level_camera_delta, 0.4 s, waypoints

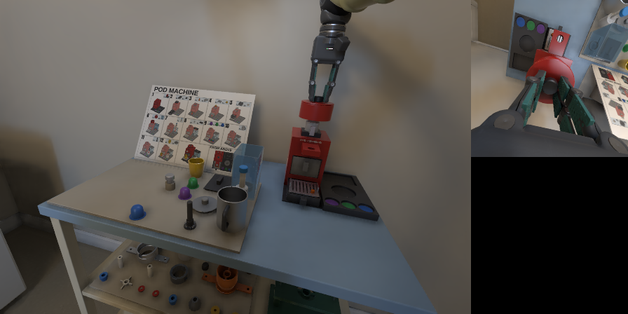R 248 49 640, 0 100 1, -97 0 25, 26. Camera 341, 2 38 93, 100 -7 0

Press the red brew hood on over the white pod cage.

R499511502502500500489
